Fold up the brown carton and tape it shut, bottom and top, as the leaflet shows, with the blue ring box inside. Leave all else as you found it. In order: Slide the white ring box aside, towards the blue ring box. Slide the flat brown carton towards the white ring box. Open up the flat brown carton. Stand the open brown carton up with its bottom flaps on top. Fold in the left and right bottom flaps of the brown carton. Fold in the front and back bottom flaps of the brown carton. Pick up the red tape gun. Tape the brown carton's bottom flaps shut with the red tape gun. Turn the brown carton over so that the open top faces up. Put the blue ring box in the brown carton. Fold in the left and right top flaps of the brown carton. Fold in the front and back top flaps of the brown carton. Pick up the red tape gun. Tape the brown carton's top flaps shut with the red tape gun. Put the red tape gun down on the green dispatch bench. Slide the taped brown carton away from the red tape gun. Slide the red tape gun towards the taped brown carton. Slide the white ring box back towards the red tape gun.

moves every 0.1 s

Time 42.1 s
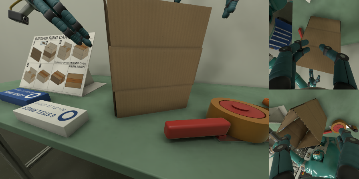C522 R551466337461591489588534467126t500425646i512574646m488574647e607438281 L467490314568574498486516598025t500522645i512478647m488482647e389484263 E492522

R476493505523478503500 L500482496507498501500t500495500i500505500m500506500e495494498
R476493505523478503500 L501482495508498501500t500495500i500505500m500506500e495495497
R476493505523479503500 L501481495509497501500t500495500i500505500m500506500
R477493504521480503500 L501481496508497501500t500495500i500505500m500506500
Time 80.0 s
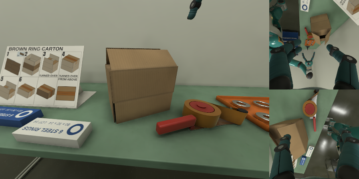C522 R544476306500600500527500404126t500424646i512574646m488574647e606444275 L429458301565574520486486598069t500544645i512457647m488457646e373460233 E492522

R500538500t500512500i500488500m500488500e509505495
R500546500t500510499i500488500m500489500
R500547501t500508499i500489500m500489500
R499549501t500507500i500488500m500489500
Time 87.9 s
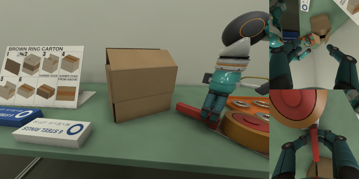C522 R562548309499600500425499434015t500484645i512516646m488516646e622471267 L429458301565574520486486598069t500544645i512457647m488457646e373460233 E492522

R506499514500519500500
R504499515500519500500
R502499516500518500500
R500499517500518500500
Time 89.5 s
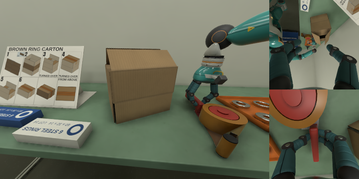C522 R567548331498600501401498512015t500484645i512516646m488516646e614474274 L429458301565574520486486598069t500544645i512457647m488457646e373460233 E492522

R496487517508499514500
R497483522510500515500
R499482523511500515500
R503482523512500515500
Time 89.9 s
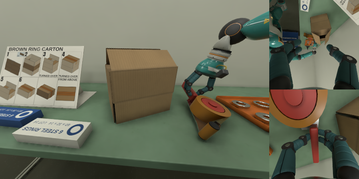C522 R566541341475596516404474509015t500484644i512516646m488516646e619473270 L429458301565573520486486598069t500544645i512457647m488457646e373460233 E492522

R506482524512501515500
R509483526512502515500
R511484527513502514500
R514485526514502513500
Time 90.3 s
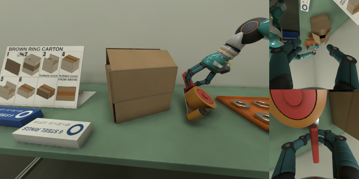C522 R570534353456583535412452504015t500484644i512516646m488516646e623475265 L429458301565573520486486598069t500544645i512457647m488457646e373460233 E492522

R516486525514503512500
R518487525514504511500
R518488524515505511500
R519490523515505510500
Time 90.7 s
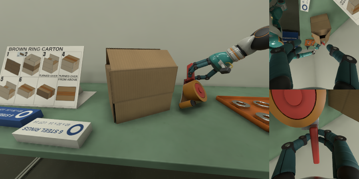C522 R577529364446565554422438497015t500484644i512516646m488516646e626480261 L429458301565573520486486598069t500544645i512457647m488457646e373460233 E492522

R518491520514505509500
R511494512509504506500
hold
hold
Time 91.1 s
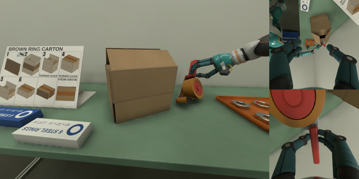C522 R581527369445554563426433493015t500484644i512516646m488516646e627485259 L429458301565574520486486598069t500544645i512457647m488457646e373460233 E492522

R500499499499500500500
hold
hold
R500498500500501501500
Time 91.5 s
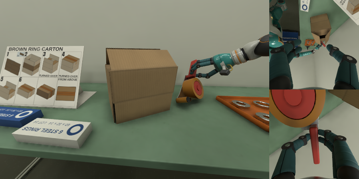C522 R581527369445555563426433493015t500484644i512516646m488516646e627485259 L429458301565574520486486598069t500544645i512457647m488457646e373460233 E492522

R500496503502502502500
R501494505505504503500
R503492507508507504500
R504490507511509505500
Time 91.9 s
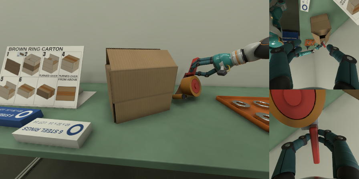C522 R582525372447547571428431492015t500484644i512516646m488516646e628486258 L429458301565574520486486598069t500544645i512457647m488457646e373460233 E492522

R503487506513510505500
R502483504515510506500
R501479501517510506500
R500480497516508505500
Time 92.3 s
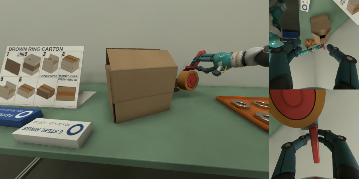C522 R583516374457522588432428485015t500484644i512516646m488516646e630488254 L429458301565573520486486598069t500544645i512457647m488457646e373460233 E492522

R499481495514506504500e505494494
R499484494511504503500e504484498
R498484493510503502500e504485498
R499486492509502502500e503490498
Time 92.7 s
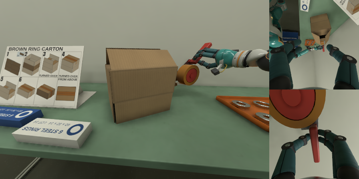C522 R582509371462505593434429477015t500484644i512516646m488516646e632484252 L429458301565574519486486598069t500544645i512457647m488457646e373460233 E492522

R499491493506501502500e502494498
R499492496504501501500
hold
hold
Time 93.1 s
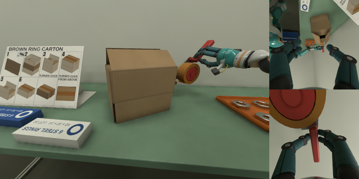C522 R582507370463500593434429474015t500484644i512516646m488516646e633482251 L429458301565574520486486598069t500544645i512457647m488457646e373460233 E492522

R500499500500500501500
hold
R500498499 L503500501
R500492500 L518506510498498501500
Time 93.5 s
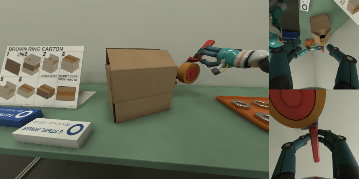C522 R582506370463500593434429474015t500484644i512515646m488516646e633482251 L430458302565574520485487598069t500544645i512457647m488457646e374460233 E492522

R501486501 L534514520495495501500
R501484502500499501500 L542517525494494501500
R501485501 L543517526495494501500
R501485501 L542517525495494502500
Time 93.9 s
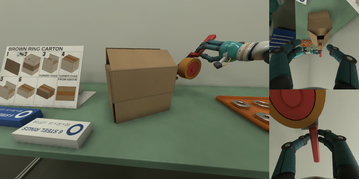C522 R582501370463500593435429474015t500484644i512515646m488516646e633479250 L446465312562576518479494597069t500544645i512457647m488457646e381461245 E492522

R500485501500499501500 L542517525495494502500
R500486501500499502500 L543518526495494501500
R501486501 L542518526495494501500
R500485501499500501500 L542517525495494501500
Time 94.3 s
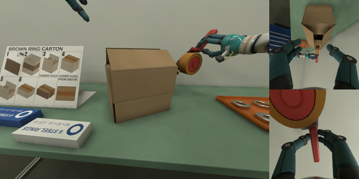C522 R583494371462500592436428473015t500484644i512515646m488516646e634477250 L467473325558580517469503595069t500544645i512457647m488457646e394462258 E492522

R500484501 L541518524495494501500
R501486501500499501500 L539521523495494501500
R501487501 L535526520496495501500
R500486501499499501500 L529534515
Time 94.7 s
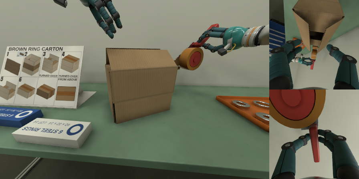C522 R583488372461500592437427473015t500484644i512515646m488516646e634474250 L484484334556582515462509592069t500544645i512457647m488457646e409463268 E492522

R500485501 L521541510
R500490500500500501500 L511542505
L504540502
L501534500
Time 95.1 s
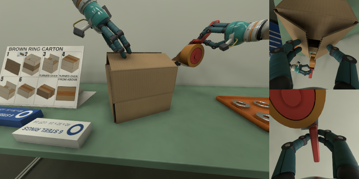C522 R583485372461501592437427473015t500484644i512515646m488516646e634472250 L488501337556581516462509592070t500544645i512456647m488457646e412472270 E492522

L500530499i500501500
L500520499
hold
hold
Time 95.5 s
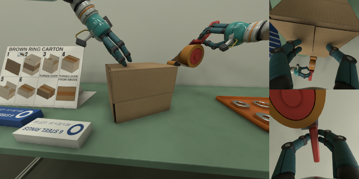C522 R583486372461501592437427474015t500484644i512515646m488516646e634473250 L489505337556581516462508592068t500542645i512458646m488457646e411475269 E492522

Lt500502500
Lt500503501
hold
R499498501 Li500499501
R499498502 Lt500504501
hold
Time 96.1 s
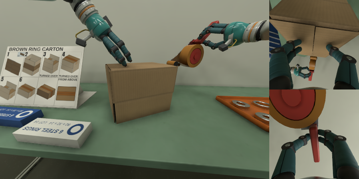C522 R583485372461501592437427474015t500484644i512516646m488516646e634473251 L489505337556581517462508592068t500543646i512458646m488457646e411475270 E492522

hold
Lt500505500i500498500
hold
R498505498500500501500e501496498
R495515492499501502500 Li500497501
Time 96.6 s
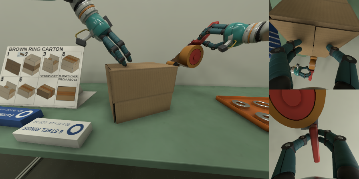C522 R582487371461500592437427474015t500484644i512515646m488516646e634472251 L489505337556581517462508592068t500543645i512458646m488457646e411475270 E492522

R492524488498501503500 Lt500505500
R491525488499501503500
R490524490498500505500 Li500496500
R488520493496500509500
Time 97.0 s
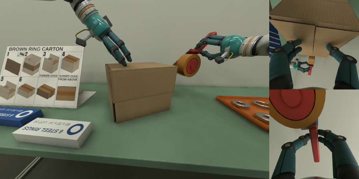C522 R578498366462501592442422477015t500484644i512515646m488516646e634474250 L489505337556581516462508592068t500543645i512458646m488457646e411475270 E492522

R488514495495500512500 Lt500506501i500495501
R491507497495500513500 L499507500
R495502499495500512500
R494500499496499512500t500531483m500473487
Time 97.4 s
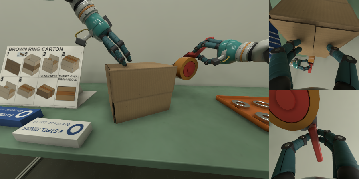C522 R575501365462501593456412483015t500483645i512514646m488518646e634477250 L488505337556581517462508592070t500544646i512457647m488457646e411475270 E492522

R493496499496499510500 Lt500506500
R495487499
R495478499499499504500 Lt500499500i500501500m500502500
R496477499i500479490m500471487 Lt500494500i500504500m500505500
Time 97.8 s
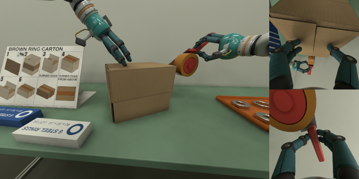C522 R575495364462501593460410484016t500483645i512513645m488518646e634475249 L488505337556581516462508592070t500544645i512456647m488458646e411475269 E492522

R496482500 Lt500490499i500507499m500507500
R495490500 Lt500492500m500505500
Lt500494500i500507500m500501500
Lt500498500i500505500m500498500
Lt500500501i500503500m500497500
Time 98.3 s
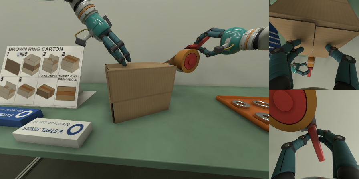C522 R575492365462501593460410484016t500483645i512513646m488518647e634472249 L488505337556581517462508592064t500540645i512457646m488463646e411475269 E492522

R494494499501499499500 Lt500501500m500496500
R490484497504500492500 Li500502500
R487476496505500487500 Lt500502500
R486473495506500486500
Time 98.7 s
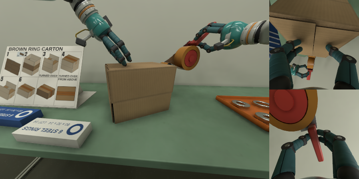C522 R573486364462501593448417480016t500483645i512513646m488518646e634467249 L489505337556581517462508592066t500541645i512457646m488459646e411475269 E492522

R484473494506500485500 Lm500499500
R480472493506500485500 Li500501500
R478473492506500484500
R478474492506500483500e495479502
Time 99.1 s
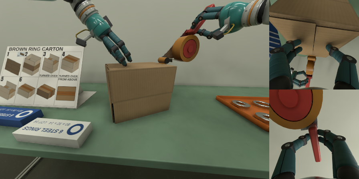C522 R565475360462500593430434472015t500483645i512514646m488517646e633459250 L489505337556581517462508592066t500541645i512457646m488459646e411475270 E492522

R477477491506500483500 Lm500499500
R475480491506500484500 Li500500501
R473485490506500484500
R472486490507500483500
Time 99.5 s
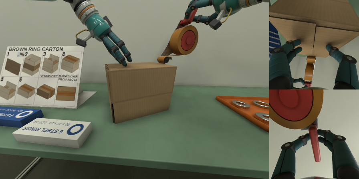C522 R554466356463501593416457467015t500483645i512514646m488516646e630453252 L489505337556581517462508592066t500541645i512457646m488458646e411475270 E492522

R471487489507500483500
R471488489507500483500i500477489m500473487
R477492492505500486500
R489496497
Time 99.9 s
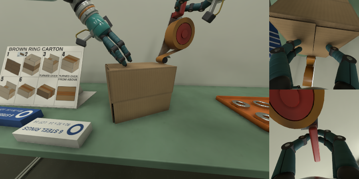C522 R542461351463501593409482464015t500483645i512515646m488516646e626450257 L489505337557581516462508592066t500541645i512457646m488458646e411475270 E492522

hold
R500499500501500500500
hold
hold
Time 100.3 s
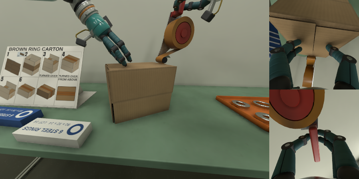C522 R542461351463501593408483464015t500483645i512515646m488516646e626449257 L489505337557581516462508592066t500541645i512457646m488458646e411475270 E492522

R491501497503500494500
R483503494505500489500e491495510
R484504495504500491500
R491505498502500494500
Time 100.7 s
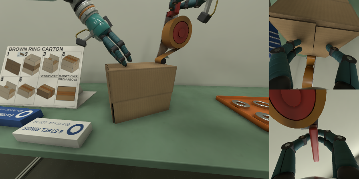C522 R537461349463499593407495463015t500483645i512515646m488516646e623448260 L489505337556581516462508592066t500541645i512457647m488458646e411475270 E492522

hold
L499507500
R500505501
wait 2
R500507501
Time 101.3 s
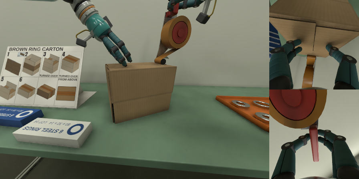C522 R536462349463499593407497463015t500483645i512515646m488516646e623448261 L489505337556581517462508592066t500541645i512458647m488458646e411475270 E492522

R500509501
hold
hold
R499508501
hold
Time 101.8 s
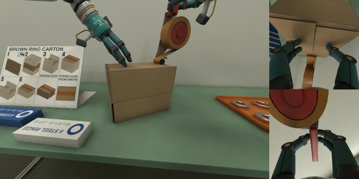C522 R536462349463499593407497463015t500483645i512515646m488515646e623449261 L489505337556581517462508592067t500541645i512458647m488458646e411475270 E492522

R496507500499500498500 L497504499499500501500
R480504494502500495500 L485490493504500500500
R463502487504500491500 L472474487510501498500
R457503483503500492500 L467459485512501495500t500502500m500499500
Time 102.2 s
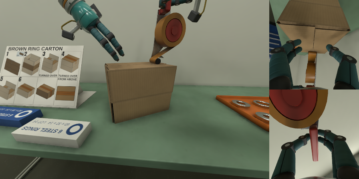C522 R526461345463497593407505463015t500483645i512515646m488516646e618448266 L481498333558578524462499593068t500543645i512457647m488458646e403474265 E492522

R462504484 L469457486509501494500
R464506486500500498500e471496523 L473457488507502494500
R463506486500500498500 L475458490506502494500
R459506485499500497500 L473457490505501494500
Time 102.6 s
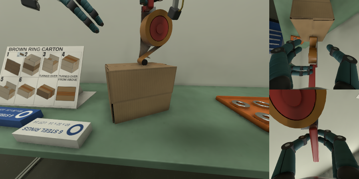C522 R509461338463496593407509464015t500483645i512515646m488516646e605447276 L469479328565569532464492593070t500544645i512457647m488457646e390470256 E492522

R458506485499500497500 L472459490504501494500
R458506485500500497500e458497521 L473457490505501494500
R458507484500499497500e455496518 L474457491505501494500
R457507483500499497500 L474458491505501494500
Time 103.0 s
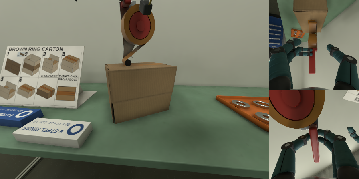C522 R491461331463496593408513463015t500483645i512515646m488516646e588445285 L457459323571560536464488592070t500544645i512457647m488457646e384465249 E492522

R456507483500500496500 L474457490506501494500
R455507483499500496500 L474458490505501494500
R455507483500500496500e448497506 L473457490505501494500
R459507485502500491500 L473458491505501494500
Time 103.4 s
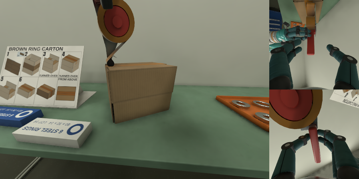C522 R475461324463496593408518464015t500483645i512514646m488516646e566443289 L447442319576552539464484592070t500544645i512457647m488457646e380460244 E492522

R462508486504500485500 L473457491506501493500
R465509487505500483500 L474457491506501493500
R465510487505500483500 L476461491505501495500
R467510487506500483500e460493489 L486476494503501497500
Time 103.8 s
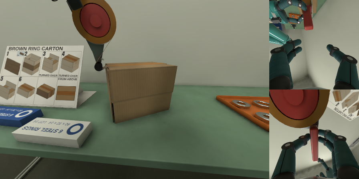C522 R459465318462499593416543466015t500484645i512516646m488516646e547440287 L436423314581541542464479591070t500544645i512457647m488457646e379455241 E492522

R469508488507500483500t500530484i500474488e462492487 L496492498
R471513489507500483500e464496487
R473516489507500482500 L504505503
R474517490507500482500 L518513508498499502500
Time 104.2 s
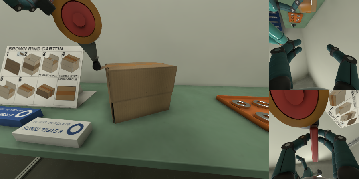C522 R444471312462498592432569474015t500483645i512516646m488516646e531438281 L436421314582540542464479591070t500544645i512457647m488457646e379454241 E492522

R475520490507500482500 L535524515495499505500
R477522491507500482500 L543528518494499506500
R479520492506500483500 L544528518494499506500
R485516494505500487500 L543527517495499506500
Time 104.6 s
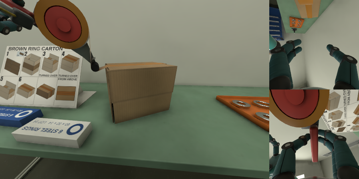C522 R434480308461499592452585481015t500484645i512516646m488516646e518441275 L455433322577551539464484592070t500544645i512457647m488457646e385455248 E492522

R492511497503500492500 L543527517495499506500
R495508498502500494500 L543527517495498505500
R495507498502500493500 L543528518494498505500
R495507498503500493500 L543528517494499506500
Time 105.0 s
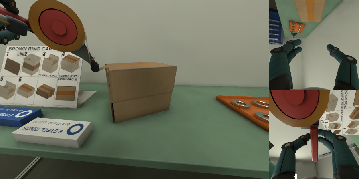C522 R431483307462499592460590484015t500484645i512516646m488516646e514443273 L473445329572560536464489592070t500544645i512457647m488457646e395454258 E492522

R495508498503500494500 L541528516495499506500
R495508498502500494500 L539531515495499506500
R495508498502500493500 L534533514495499506500
R495508498503500494500 L529538512494499506500
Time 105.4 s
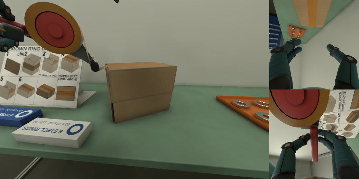C522 R429487307462499592468594487015t500484645i512516646m488516646e511445271 L490459336565569531464493593070t500544645i512457647m488457646e408455266 E492522

R496508498503500494500e492502493 L524541510493499505500
R495509498502500494500e492502493 L519546508493499505500
R495507498502500494500 L514548506492500506500
R496509498502500493500 L511551505492500506500
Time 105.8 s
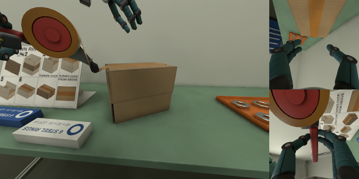C522 R427492306461500592475596490015t500484645i512516646m488516646e508446269 L497480339559578522464501593070t500544645i512457647m488457646e417460271 E492522

R497508499503500493500 L510549505492500506500
R496508499503500494500 L509545504492500506500
R496509498502500494500 L508542503493500505500
R497509498502500494500 L505540502496500503500
